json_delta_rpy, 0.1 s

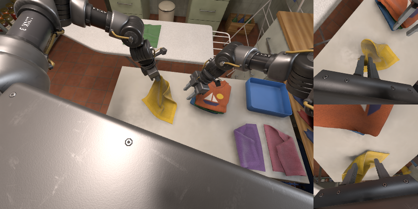R 519 2 897, -24 37 -90, -85 -53 0, 49. L 520 180 946, 20 -24 -95, -76 -65 1, 11. Base. Camera 108 22 1529, 41 16 -90, 36 -93 0

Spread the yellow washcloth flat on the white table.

{"left": {"position": {"x": 0.4, "y": -0.1, "z": 0.4}, "grip": 0.05}}
